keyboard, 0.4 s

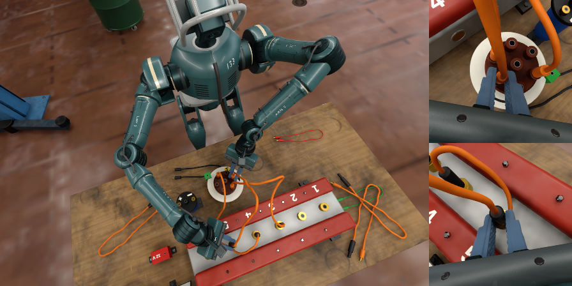R 1 775 -18, 59 78 -20, -35 2 -94, 15. L 22 763 220, -29 82 -50, -86 0 50, 14. Base. Camera 1711, -6 90 43, 100 7 0

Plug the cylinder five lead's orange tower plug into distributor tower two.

R> a1 f3 x15 L> f13 x13
